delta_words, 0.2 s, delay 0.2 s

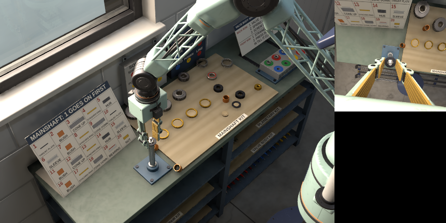R -91 1323 1075, 0 100 0, 73 0 68, 42. Camera 1531, -1 74 68, 100 2 0

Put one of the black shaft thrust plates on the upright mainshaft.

R down 52 tipaway 0 close 10
